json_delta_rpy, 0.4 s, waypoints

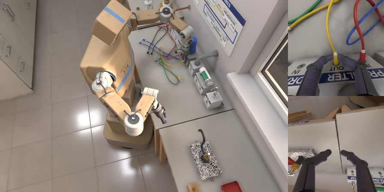R 386 -275 128, 38 1 -92, -24 97 -9, 23, tips 0 -20 146, 0 20 147. L 474 310 51, 1 4 -100, -37 93 3, 7, tips 0 11 144, 0 -13 145. Base. Camera 415 -836 1328, -14 51 -85, 98 17 -6

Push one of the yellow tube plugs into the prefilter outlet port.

{"right": {"position": {"x": 0.0, "y": 0.2, "z": 0.0}, "rotation": {"roll": -0.5, "pitch": -0.3, "yaw": -0.4}, "index": {"index_x": 0.0, "index_y": 0.3, "index_z": 0.1}}, "left": {"position": {"x": -1.4, "y": -1.5, "z": -1.4}, "rotation": {"roll": -0.2, "pitch": 0.2, "yaw": 0.5}, "grip": 0.09, "thumb": {"thumb_x": 0.0, "thumb_y": 3.8, "thumb_z": 0.3}, "index": {"index_x": 0.0, "index_y": -3.4, "index_z": 0.4}}, "base": {"forward": 0.2, "left": -0.2, "turn_left": 0.0}}
